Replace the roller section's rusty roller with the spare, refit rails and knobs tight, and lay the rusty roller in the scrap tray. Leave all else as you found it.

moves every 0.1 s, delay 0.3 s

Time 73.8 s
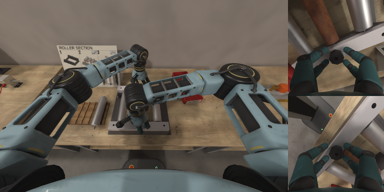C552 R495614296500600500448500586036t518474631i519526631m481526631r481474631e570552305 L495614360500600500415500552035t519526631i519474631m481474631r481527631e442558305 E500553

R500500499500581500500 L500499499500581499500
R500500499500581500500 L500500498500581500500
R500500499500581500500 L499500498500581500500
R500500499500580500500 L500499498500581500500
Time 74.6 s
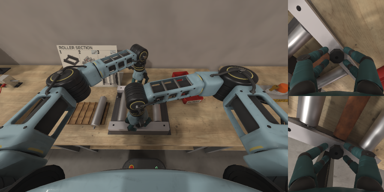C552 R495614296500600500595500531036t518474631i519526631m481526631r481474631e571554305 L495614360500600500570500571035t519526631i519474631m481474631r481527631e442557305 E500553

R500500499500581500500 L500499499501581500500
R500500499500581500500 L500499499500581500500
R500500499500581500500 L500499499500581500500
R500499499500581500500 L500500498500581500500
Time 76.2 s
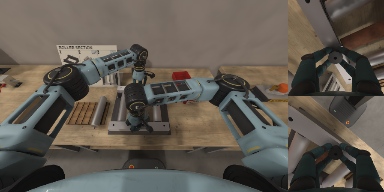C553 R495614296500600500426500432014t519484630i519515630m481516630r481483630e571561304 L495614360500600500466500406016t519514631i519482631m481482632r481516631e441555305 E500553

R499498498500420500500 L500499498500420500500
R499498498500419500500t499508497m500486494 L500498498500419500500i500518492
R499498498500419500500 L499498497500419500500t499489495
R499498498500419500500 L499498497500419500500
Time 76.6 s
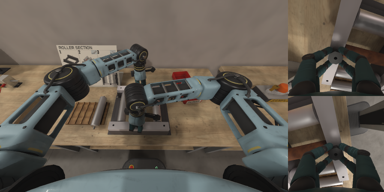C553 R495614296500600500489500401012t519485629i519514629m481516630r481484630e571559304 L495614360500600500535500406012t519512630i519484631m481484631r481514630e441555305 E500553

R499498497501419500500 L499498497500419501500
R499498497501419501500 L499498497500419501500
R499498497500419501500 L499498497500419500500
R499498497500419500500 L500498497501419500500
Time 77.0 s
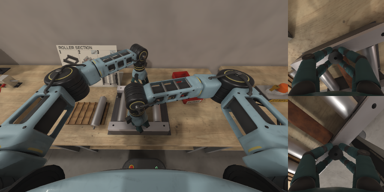C553 R495614296500600499578499438012t519485629i519514629m481516630r481484630e570556304 L495614360500600500598500480012t519513630i519484631m481484631r481515630e441555304 E500553

R500498497500419500500 L500498496500419500500
R500498497500419500500 L500498496500419500500
R500498497500419501500 L500498496500419500500m500518492r500482492e504507500
R500498497500419501500 L500498497500419501500e505506499
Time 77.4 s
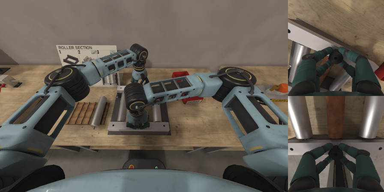C553 R495614296500600500599500511012t519485629i519514629m481516630r481484630e570555305 L495614360500600500583500555012t519513630i519485630m481485631r481515630e441556304 E500553

R500498497500419501500 L500498497500419501500
R500498497500419500500 L500498497500419500500
R500498497500419500500 L500498497500419500500
R500498497500419500500 L500498497500419500500
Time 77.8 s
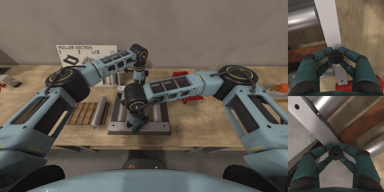C553 R495614296500600500553500585012t519486629i519514629m481516630r481484630e570554305 L495614360500600500509500600012t519513631i519485630m481485631r481515630e441557304 E500553

R500498497500419500500 L500498497500419500500
R500498498500419500500 L500498497500419500500
R500498498500422500500i500488494r500515494 L500498497500422500500t499491496i500513495m500514494r500486494
R500498498500438500500t499503499i500493497m500491497r500509497 L500498497500438500500t500497499i500504499m500505499r500495499
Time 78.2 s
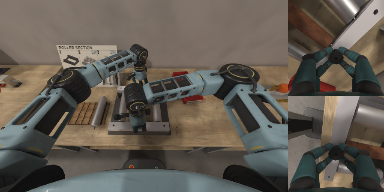C553 R495614296500600500467500594012t519486629i519514630m481516630r481484630e570552305 L495614360500600500427500569012t519513631i519485630m481485631r481515630e441558304 E500553

R500498498500457500500t499495501i500504500m500502500r500498500 L500498497500457500500t500501500i500499500m500499500r500501500
R500498498500476500500t499489501i500511501m500509501r500491501 L500499497500476500500t500503500i500497500m500497500r500503500
Rt500489501i500512501m500510501r500490501 Lt500505500i500495500m500496500r500505500
Rt500492501i500509501m500509501r500491501 Lt500511500i500489500m500491499r500511500
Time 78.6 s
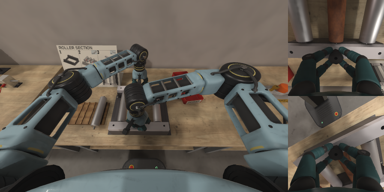C553 R495614296500600500407500538013t519485629i519514629m481516630r481484630e570552305 L495614360500600500400500491013t519514631i519484631m481484631r481516631e441559304 E500553

Rt500497501i500504501m500504501r500496501 Li500491500m500490499r500512500
Rr500499500 Lt499506500i500495500r500506500
Rt500501500 Li500499500m500498500r500501500
Lr500498500
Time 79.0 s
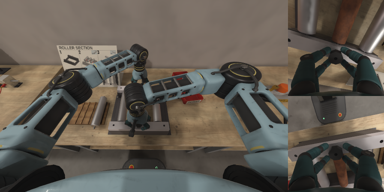C552 R495613296500600500402500518035t519474631i519525630m481525631r481475631e570551306 L495614360500600500404500470025t519520631i519479631m481479631r481521631e442559305 E500553

R500500499500504500500 L500499499500504500500
R500500499500525500500 L500499499500525500500m500501500
R500500499500549500500 L500499499500549500500
R500500499500568500500 L500499499500568500500
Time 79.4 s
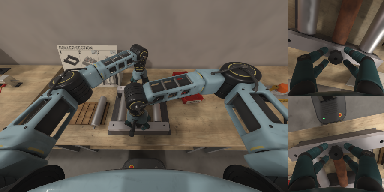C552 R495613296500600500402500518036t518474631i519526631m481527631r481474631e570551305 L495614360500600500404500470036t518526631i519474631m481473631r481527631e442559305 E500553

R500499499500576500500e501500500 L500499498500576500500
R500499499500579500500 L500499498500579500500
R500499499500580500500 L500499498500580500500
R500500499500581500500 L500499499500581500500
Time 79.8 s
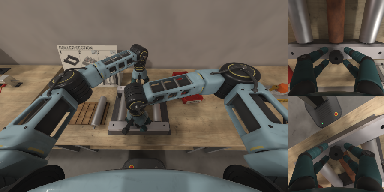C552 R495614296500600500417500556036t518474631i519526631m481527631r481474631e570552306 L495614360500600500401500511036t518526631i519474631m481473631r481526631e442559305 E500553

R501500499500581500500 L500499499500581500500
R501500499500581500500 L500499499500581500500
R500499498500581500500 L500499499500581500500
R500499498500581500500 L499499499500581500500
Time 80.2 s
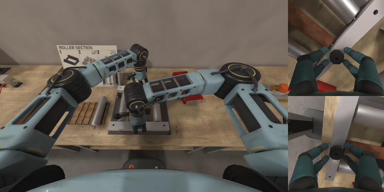C552 R495613296500600500490500600036t518474631i519526631m481527631r481474631e570552306 L495613360500600500446500584036t518526631i519474631m481473631r481526631e442558305 E500553

R500499499500581500500 L499499499500581500500
R500500499500581499500 L500499498500581499500
R500500499500581499500 L500499498500580499500
R500500499500580499500 L500500498500580500500
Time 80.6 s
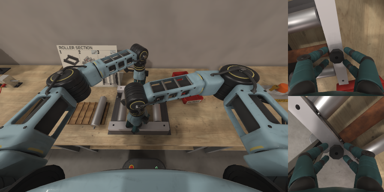C552 R495613296500600500572500569036t518474631i519526631m481527631r481474631e570553305 L495613360500600500532500595036t518526631i519474631m481473631r481526631e442557305 E500553

R500500499500580500500 L500500499500581500500
R500500499500581500500 L500499499500581500500
R500500499500581500500 L500499499500581499500
R500500499500581500500 L500499499500581499500
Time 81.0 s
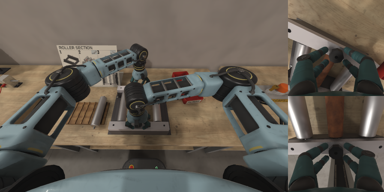C552 R495613296500600500597500476036t518474631i519526631m481527631r481474631e571555305 L495613360500600500597500524036t518526631i519474631m481473631r481526631e441556305 E500553

R500499499500581499500 L500500499500581499500
R500499499500581499500 L500499499500581500500
R500499499500581500500 L500499499500580500500
R500500498500581500500 L499499498500580500500
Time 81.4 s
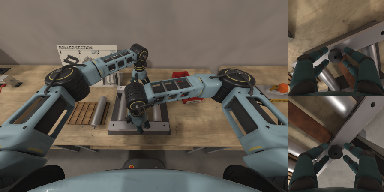C552 R495613296500600500552500414036t518474631i519526631m481527631r481474631e571557305 L495613360500600500585500448036t518526631i519474631m481473631r481526631e441555305 E500553

R500500498500577500500t500506500i500494500m500493500r500506500 L499500498500577500500t500494500i500506500m500505500r500494500
R500500499500560500500t500512500i500488500m500487500r500512500 L499500499500560500500t500488500i500512500m500511500r500488500
R500500499500539500500t500512500i500488500m500487500r500512500 L500499499500540500500t500488500i500512500m500511500r500488500
R500500499500522500500t500502499i500497499m500496499r500503499 L500499499500523500500t500495500i500505500m500510500r500495500
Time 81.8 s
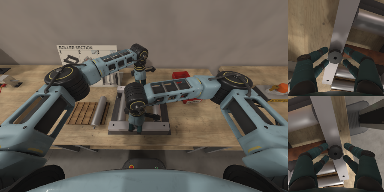C552 R495613296500600500465500406036t518474631i519526631m481527631r481474631e571559305 L495613360500600500513500401036t518526631i519474631m481473631r481526631e442555305 E500553

R500500498500508500500t500504497i500494497m500493496r500507496 L500499498500509500500t500501500i500499500m500499500r500498500
R500500498500482500500t500508496i500488494m500485493r500514494 L500499498500482500500t500495498i500508497m500506498r500492497
R500499498500454500500t500511496i500485494m500482492r500518493 L500499498500454500500t500490496i500516494m500513495r500485494
R500498498500434500500i500488495 L500499498500433500500t500490496i500517494m500515494r500485494
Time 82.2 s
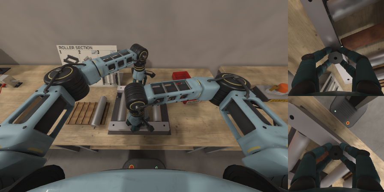C553 R495613296500600500422500438017t519483632i519517631m481518632r481482632e571561304 L495613360500600500459500409018t518516631i519482632m481482631r481517632e441555305 E500553

R500498498500424500500 L500499498500423500500t500490496i500517493m500516493r500485493
R500498498500421500500i500488495 L500498498500420500500t500490496i500518492m500517492r500483492
R499498498500419500500 L500498498501420500500t500489496i500519492m500518492r500482492
R499498498500419500500 L500498498501419500500
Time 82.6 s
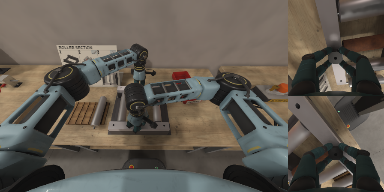C553 R495614296500600500448500415012t519485630i519513629m481516630r481483630e571560304 L495613360500600500493500400014t519514630i519484631m481483631r481514631e441555305 E500553

R499498498500419500500 L499498497501419500500m500517493
R499498498500419501500 L499498497500419500500
R499498498501419501500 L499498497500419500500
R499498497501419501500 L499498497500419500500
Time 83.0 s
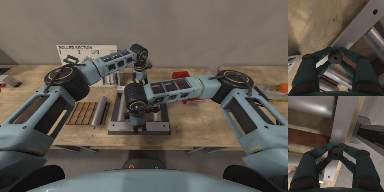C553 R495614296500600500533500406012t519485630i519513629m481515630r481483630e570558305 L495613360500600500573500431013t519513630i519484631m481484630r481514630e441555305 E500553

R499498497501419500500 L499498497500419500500
R499498497500419500500 L499498497500419500500
R499498497500419500500 L499498497500419500500
R499498497500419500500 L500498496500419500500
